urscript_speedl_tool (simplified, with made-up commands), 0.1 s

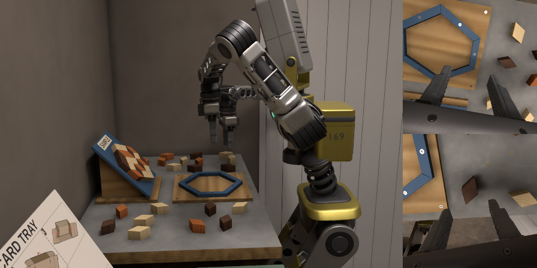R 98 421 1618, 0 100 0, -20 0 98, 54. L 34 322 1333, 6 100 1, -3 1 -100, 54. Base. Camera 538, -1 23 97, 100 2 0

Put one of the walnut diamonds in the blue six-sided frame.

right: speedl(in_tool([-0.001, 0.004, 0.059, 0.00, 0.00, 0.00]), a=5)
right: rq_move(130)
left: speedl(in_tool([0.068, 0.143, 0.157, -0.02, 0.14, -0.16]), a=5)
left: rq_move(130)
set_base([0.000, 0.000, 0.00])
